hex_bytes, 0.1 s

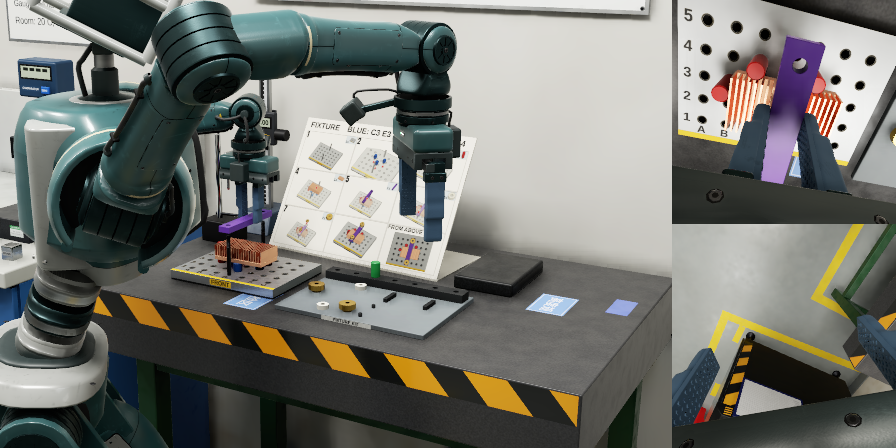R 104 336 1224, 0 100 0, -18 0 98, 110. L -168 536 1960, 0 100 0, 87 0 -50, 23. Base. Camera 659, 0 27 96, 100 0 0

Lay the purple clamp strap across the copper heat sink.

8008008008008008000008057FC8177F87F47FEFFF800800800
